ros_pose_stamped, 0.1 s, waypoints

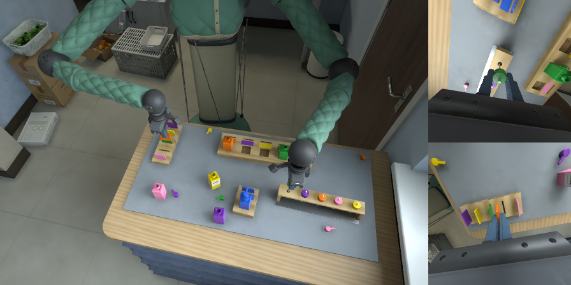R 611 -178 147, 0 0 -100, 98 -20 0, 4. L 845 328 151, 0 0 -100, -100 8 0, 27. Base. Camera 1351 106 1159, -56 -6 -82, -3 100 -5
right_pose: {position: {x: 0.6111, y: -0.1781, z: 0.1469}, orientation: {x: 0.774, y: 0.633, z: 0.001, w: 0.001}}
right_gripper: {position: 0.0037}
left_pose: {position: {x: 0.8445, y: 0.3283, z: 0.1511}, orientation: {x: -0.677, y: 0.736, z: 0.000, w: 0.001}}
left_gripper: {position: 0.0268}
base: {forward: 0.0000, left: 0.0000, turn_left: 0.000}

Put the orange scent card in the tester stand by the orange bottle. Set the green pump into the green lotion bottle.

right_pose: {position: {x: 0.6065, y: -0.1519, z: 0.1638}, orientation: {x: 0.774, y: 0.633, z: 0.000, w: 0.001}}
right_gripper: {position: 0.0000}
left_pose: {position: {x: 0.8449, y: 0.3276, z: 0.1651}, orientation: {x: -0.674, y: 0.739, z: 0.000, w: 0.000}}
left_gripper: {position: 0.0201}
base: {forward: 0.0000, left: -0.0006, turn_left: 0.000}
